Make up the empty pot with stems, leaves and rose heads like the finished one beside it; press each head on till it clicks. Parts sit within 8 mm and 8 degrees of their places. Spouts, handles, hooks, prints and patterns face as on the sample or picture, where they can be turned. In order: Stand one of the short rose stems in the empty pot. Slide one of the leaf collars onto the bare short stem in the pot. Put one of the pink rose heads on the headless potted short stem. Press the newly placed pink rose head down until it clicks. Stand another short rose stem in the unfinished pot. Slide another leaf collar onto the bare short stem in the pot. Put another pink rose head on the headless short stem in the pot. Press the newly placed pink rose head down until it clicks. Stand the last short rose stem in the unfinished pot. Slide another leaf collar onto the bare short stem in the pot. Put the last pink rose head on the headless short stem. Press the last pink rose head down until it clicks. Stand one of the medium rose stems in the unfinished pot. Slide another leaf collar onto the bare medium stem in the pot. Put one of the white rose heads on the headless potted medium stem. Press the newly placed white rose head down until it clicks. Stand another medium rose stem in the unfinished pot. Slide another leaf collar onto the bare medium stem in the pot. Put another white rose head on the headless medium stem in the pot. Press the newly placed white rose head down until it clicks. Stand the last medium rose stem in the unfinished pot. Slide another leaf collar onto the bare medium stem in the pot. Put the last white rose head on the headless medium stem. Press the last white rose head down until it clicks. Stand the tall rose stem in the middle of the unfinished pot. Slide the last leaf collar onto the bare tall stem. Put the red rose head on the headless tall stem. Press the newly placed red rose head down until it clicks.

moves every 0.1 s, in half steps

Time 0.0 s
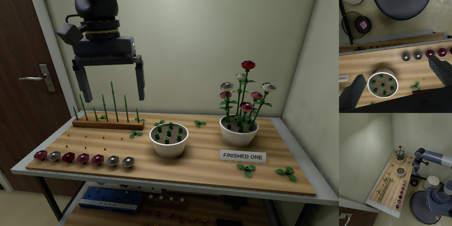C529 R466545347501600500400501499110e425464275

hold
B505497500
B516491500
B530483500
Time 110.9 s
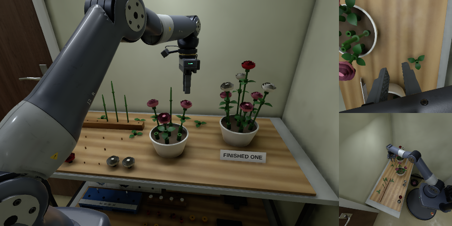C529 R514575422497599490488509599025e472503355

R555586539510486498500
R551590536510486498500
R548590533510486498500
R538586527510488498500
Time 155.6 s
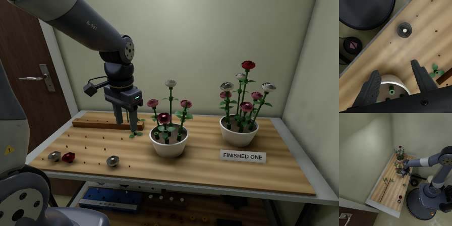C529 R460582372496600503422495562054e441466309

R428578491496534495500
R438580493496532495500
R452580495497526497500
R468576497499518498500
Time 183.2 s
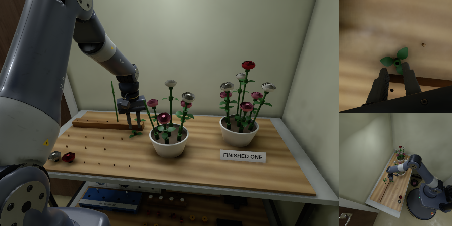C529 R457609416500600500404500473025e446491355

R498510496
R496520495
R496526495
R498524496
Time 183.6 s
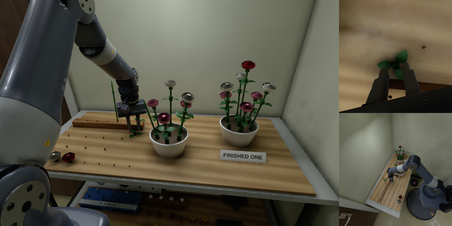C529 R456613416500600500404500473025e446493357

R499518498
R499512498
hold
hold
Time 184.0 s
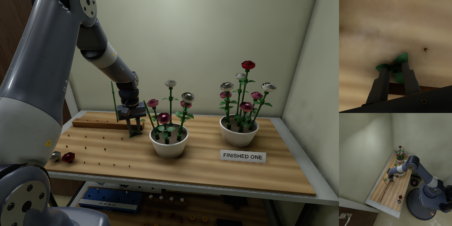C529 R456616416500600500404500473025e446495358

R501498497500500500485
hold
hold
hold
hold
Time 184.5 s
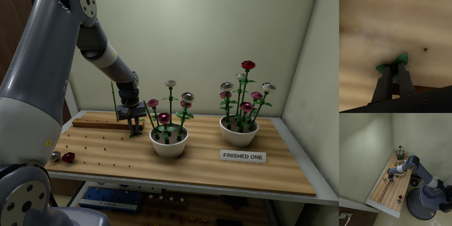C529 R456616415500600500404500473013e446494358

R500498500502500499496
R500498500502500499504
hold
R501500497
R501496497
R502480495500502500500
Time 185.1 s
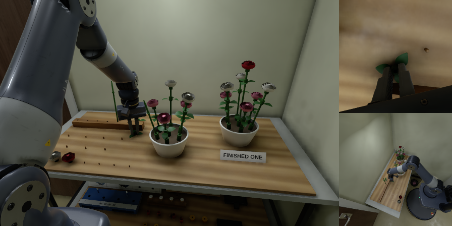C529 R456615416500600500404500473013e446494358

R503458492500504500500
R508432483501510497500
R513414470502518495500
R516404462504522494500
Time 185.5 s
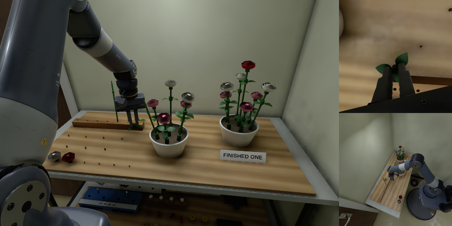C529 R458602412502600501402502481013e445486349

R519404459503526492500
R522404455503528492500
R523404453504526494500
R524406450506526493500
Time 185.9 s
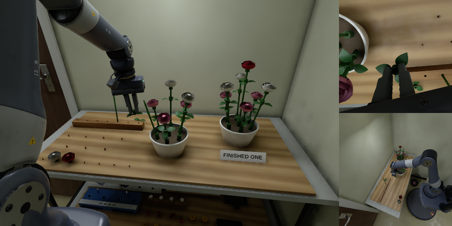C529 R462581403508600504400508500013e443474332

R524406450505526491500
R523408448506526493500
R525410447506526493500
R525416449506526493500
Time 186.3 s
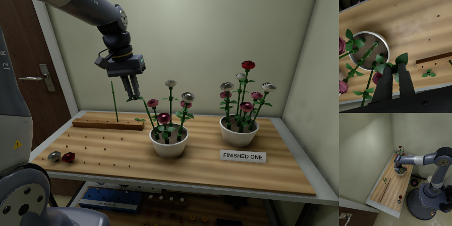C529 R467564394514599506402512518013e440467314

R525426454505524496500
R524450461503516497500
R522476470501508497500
R517502484
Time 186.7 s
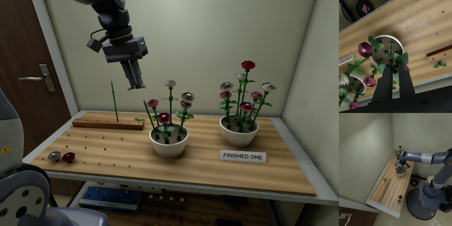C529 R472550385518598507407515532013e438465303

R510518493
R504516500
hold
hold
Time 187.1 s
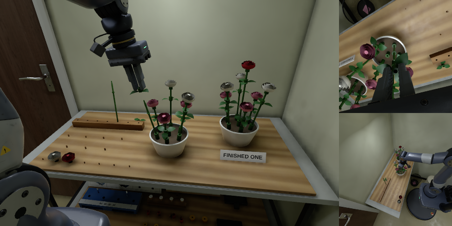C529 R474552383518598507407515533013e438465303

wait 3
R500500500
hold
hold
R503514497501500497500
R506528495503500497500
R507532497
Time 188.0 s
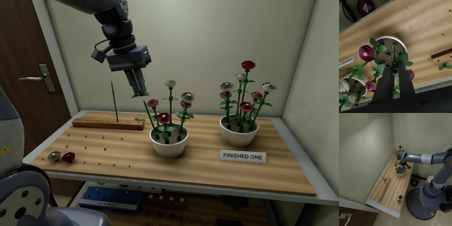C529 R474556383520598508407516533013e438465304

R508528499
R506520499
R504512500
R502506499
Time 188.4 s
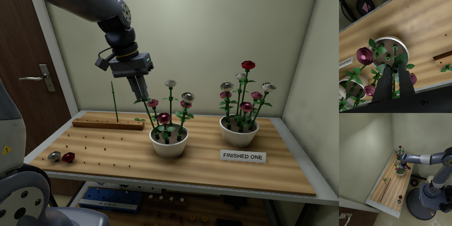C529 R475560383520598508407516533013e439465306

R500502500
hold
hold
R504516500
R508534503
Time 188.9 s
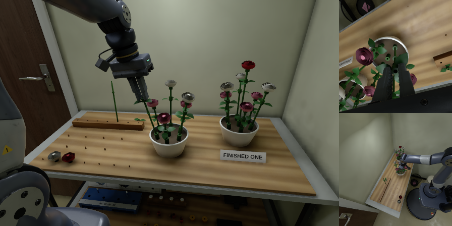C529 R476562383520598508407516533013e439465306

R511544504
R510542502
R507532501
R503520503
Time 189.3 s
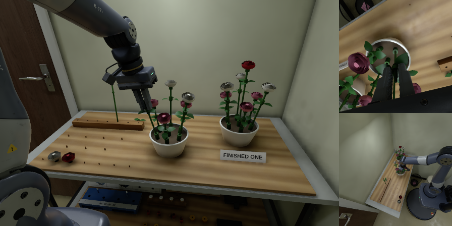C529 R478571384520598508407516533013e442467312

hold
R502502499499500498512
hold
R499500498500500500500
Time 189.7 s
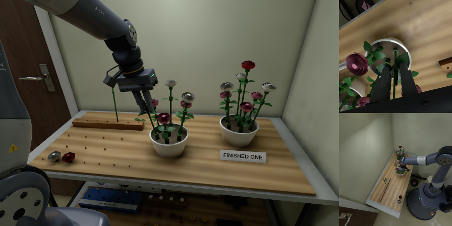C529 R478572384520598508407517533018e442467313

hold
hold
hold
R497482497
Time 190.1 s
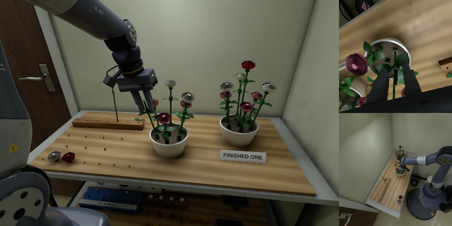C529 R478571384520598508407517533025e442467312

R491460495
R487440495
R482434493
R464450492501504502500
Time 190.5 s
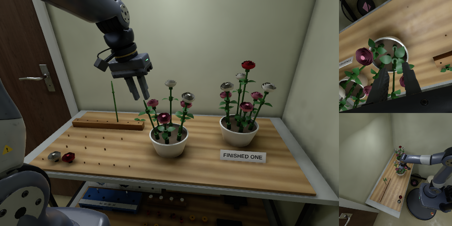C529 R475560383520598508407517533025e439465305

R442476493500508504529
R422506493500512504500
R407524493501518506500
R400536492502524510500
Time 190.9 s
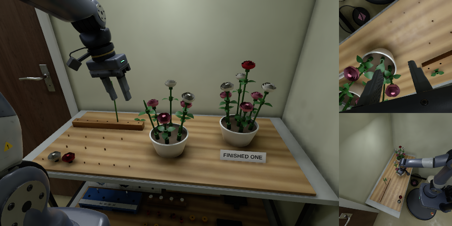C529 R456561382517598507411513544050e436465302

R401544494500526511500
R404548495500524511500
R404550497500524511500
R406548496500524509500
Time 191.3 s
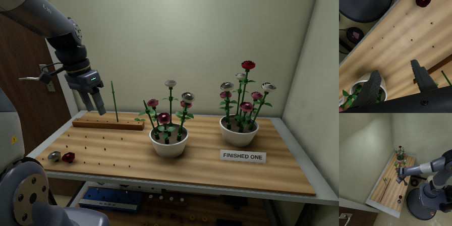C529 R435571381512599505420507560054e433465306

R405550494500524509500
R406550496500524509500
R404552497500526509500
R406554496500524509500
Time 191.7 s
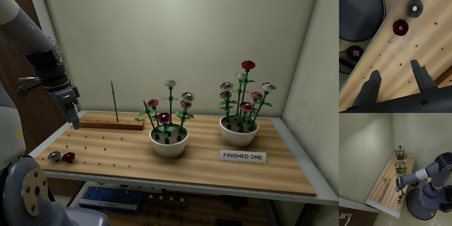C529 R414582380507600502432503573054e428467315

R408558495499524512500
R413560497498524510500
R418564497500524509500
R431566498499518507500
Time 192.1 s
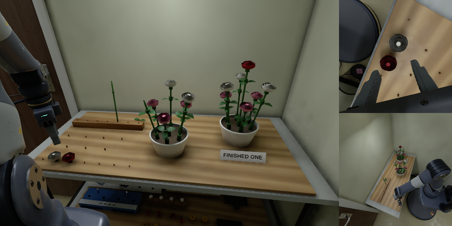C529 R396596379502600501446500584054e419472326

R451562498498512505500
R473550499
R491532500501502502500
R500514500
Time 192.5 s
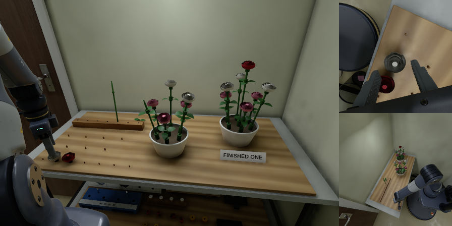C529 R390605379500600500449500586054e413477334

hold
R502500499
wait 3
R504498498
hold
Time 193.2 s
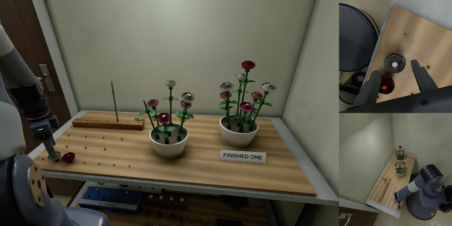C529 R390605379500600500449500586054e413478334

hold
hold
R499512498
R498528496
R498536496
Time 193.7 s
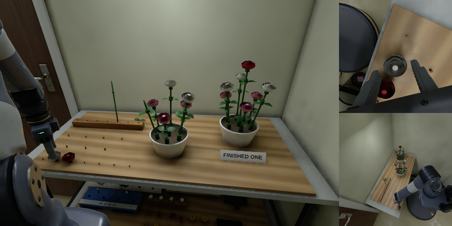C529 R390608378500600500449500586054e412479336

R499534498
R502526499
R502516499
hold
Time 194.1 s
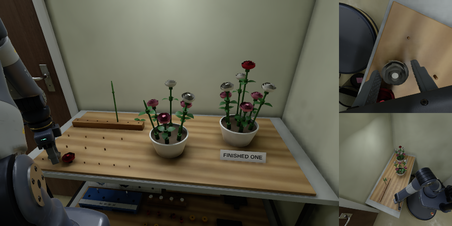C529 R390614378500600500449500586054e410482340

hold
R502498499500500500478
hold
hold
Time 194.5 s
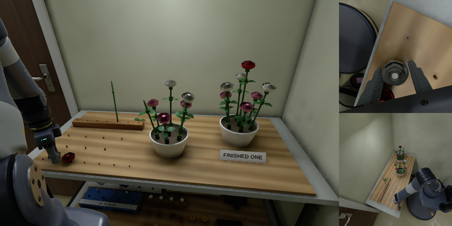C529 R390615378500600500449500586041e409482340

hold
hold
hold
hold
hold
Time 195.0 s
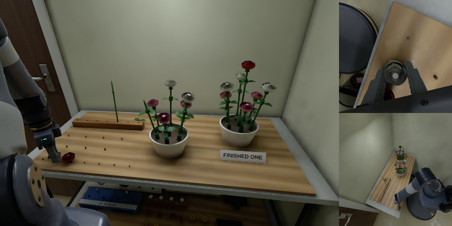C529 R390615378500600500449500586035e409482340

hold
R502478499
R504454498
R514428498
R532410499502500499500
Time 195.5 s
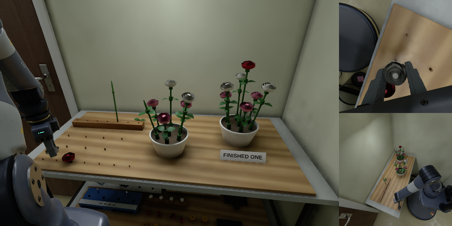C529 R391606378500600500449500586034e413477334

R555408500503500497500
R571414501501500493500
R582422503503500492500
R589428502503500492500
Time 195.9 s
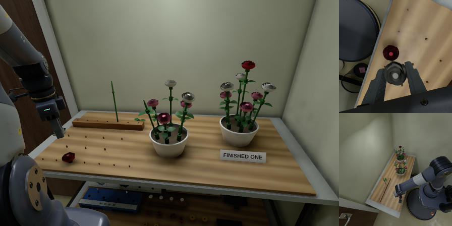C529 R403589379503600502449500586034e424469319

R593434502503500492500
R594436504503500492500
R596440505503500492500
R598442504502500490500
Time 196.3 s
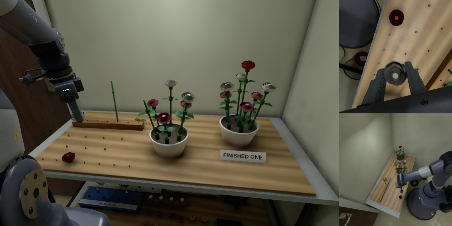C529 R425573380509600504449501586034e431465308

R598442504502500490500
R598442504503500492500
R599444506503500492500
R601444505503500492500
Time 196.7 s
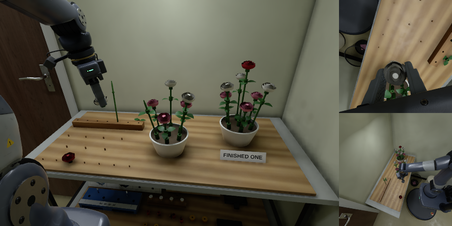C529 R444562380514599506449501586034e434464300

R601446505503500492500
R599450506503500492500
R590462506501500493500
R577474505
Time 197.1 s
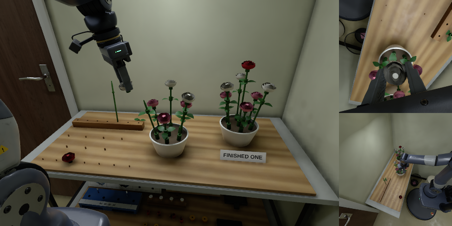C529 R467550381519598508449503586034e436464299

R553494505
R528510503501500497500
R510512502
R503504501
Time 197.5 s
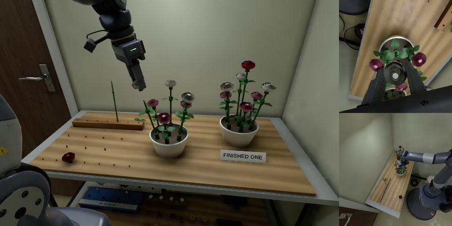C529 R474550382520598508449503586034e437464301

hold
hold
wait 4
R498516501
R497532503
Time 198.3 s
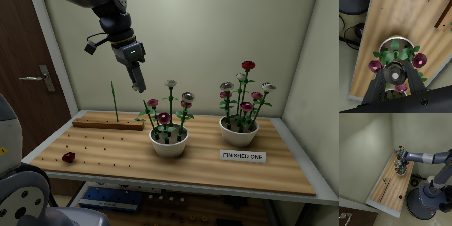C529 R474553382520598508449503586034e438464301

R502536504
R505532502
R504522500
R503514501
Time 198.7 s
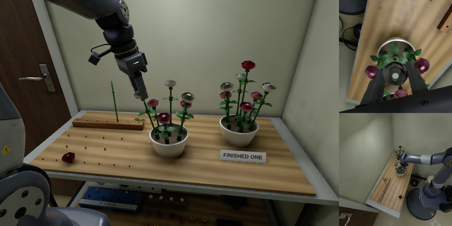C529 R475559383520598508449503586038e439465305

R502506499
R502502499500500500493
hold
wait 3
R502502499500500500506
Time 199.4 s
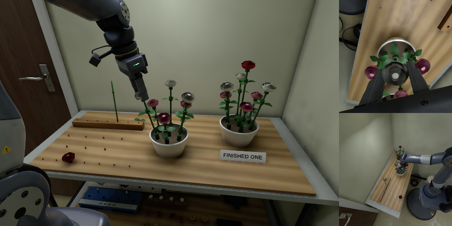C529 R475559383520598508449503586040e439465305

R502506499500500500510
hold
R500502500
hold
R500498500
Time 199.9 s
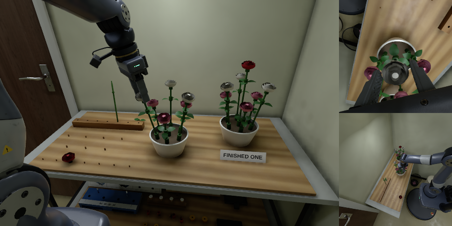C529 R475560383520598508449503586050e439465306

R499490498
R497482497
R495474498
R494472496
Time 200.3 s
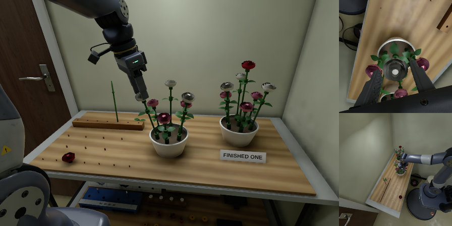C529 R474557383520598508449503586050e438465304

R497480497
R499488498500500500462
hold
R500500500
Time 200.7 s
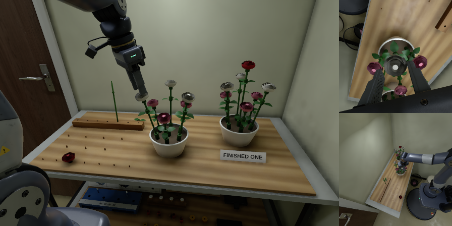C529 R474554383520598508449503586037e438465302

R500504500
R502506499
R503508501
R503510501
